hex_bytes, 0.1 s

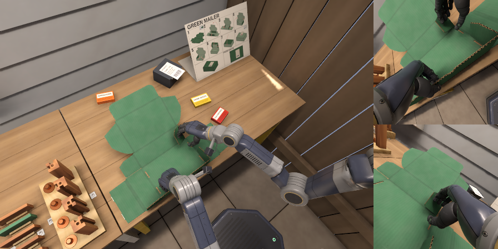R 53 836 415, -34 94 0, -76 -28 59, 42, tips 16 18 124, 21 76 126, 4 75 125, -12 75 122, -28 78 109. L 17 849 215, 11 98 -17, 55 -21 -81, 0, tips 15 -39 124, 21 -52 125, 4 -52 124, -12 -49 122, -28 -50 110. Base. Camera 896, 6 86 51, 100 -7 0

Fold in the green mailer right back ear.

7E77E46FE80880C7DE90D800800800800800800800800800800800800800800800800800800800800800FFF800800800800800800800800800800800800800800800800800800
